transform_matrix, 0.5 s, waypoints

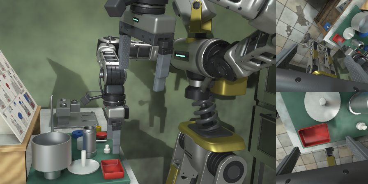R 375 109 101, 0 -1 -100, -5 -100 1, 107. L 380 375 349, 0 -25 -97, 34 -91 24, 110. Base. Camera 544 894 416, -29 -94 -19, -96 29 4
right matrix: 0.999 -0.049 -0.002 0.375 -0.049 -0.999 -0.007 0.109 -0.002 0.007 -1.000 0.101; gripper: 0.107
left matrix: 0.940 0.342 -0.004 0.380 0.330 -0.909 -0.254 0.375 -0.091 0.237 -0.967 0.349; gripper: 0.110
base: 0.000 0.000 0.000

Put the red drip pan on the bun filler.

right matrix: 0.999 -0.054 -0.002 0.377 -0.054 -0.999 0.005 0.128 -0.002 -0.005 -1.000 0.065
left matrix: 0.940 0.342 -0.004 0.380 0.330 -0.909 -0.254 0.375 -0.090 0.238 -0.967 0.350
